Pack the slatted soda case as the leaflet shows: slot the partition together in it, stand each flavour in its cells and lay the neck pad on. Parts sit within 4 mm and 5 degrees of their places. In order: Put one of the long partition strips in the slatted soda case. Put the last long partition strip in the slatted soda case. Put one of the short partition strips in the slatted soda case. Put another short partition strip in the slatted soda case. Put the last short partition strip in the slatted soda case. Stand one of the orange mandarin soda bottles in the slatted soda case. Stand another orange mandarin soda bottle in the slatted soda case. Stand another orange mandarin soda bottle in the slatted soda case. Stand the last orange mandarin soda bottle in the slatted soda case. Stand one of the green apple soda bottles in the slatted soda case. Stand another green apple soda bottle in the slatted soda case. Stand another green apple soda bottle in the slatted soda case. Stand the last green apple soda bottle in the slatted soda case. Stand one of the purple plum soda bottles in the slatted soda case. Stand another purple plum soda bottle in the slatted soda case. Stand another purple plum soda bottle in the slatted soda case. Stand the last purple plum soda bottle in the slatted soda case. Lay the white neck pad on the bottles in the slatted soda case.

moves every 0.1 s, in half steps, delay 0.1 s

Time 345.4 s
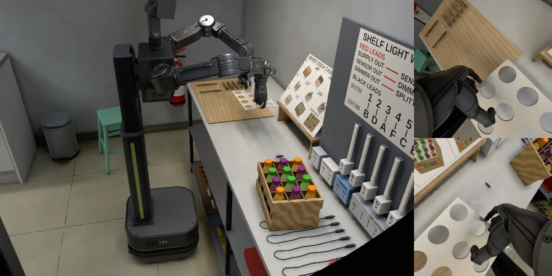C532 R567697652488580558517560422040t513503598i513576598m505536562r492533556l482533550e521627585 L558697695513580442517440422041t513497597i512424599m505463562r492466556l482467550e501626745

B502431488
R496498502 B502429488
Li501507500 B502428488
B502427488
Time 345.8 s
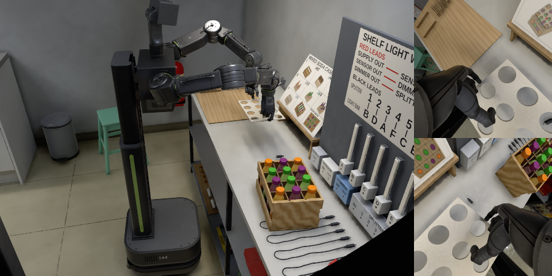C532 R572697618490580559515560421040t513503598i513576598m505536562r492533556l482533550e523627553 L563697662511580441515440421040t513497597i512425598m505463562r492466556l482467550e509626713

L498498496 B502426488
B502427488
Li501507500 B502428488
B502429488
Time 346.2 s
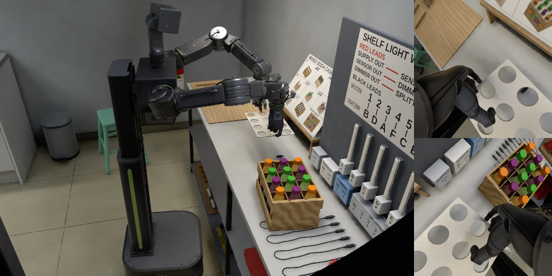C532 R575697582492580559512560421040t513503598i513576598m505536562r492533556l482533550e524627519 L568697626508580441512441420040t512497597i512425598m505463562r492466556l482467550e516626680

B502431489
B502434489
B502437489
Ri500492500 B502440490
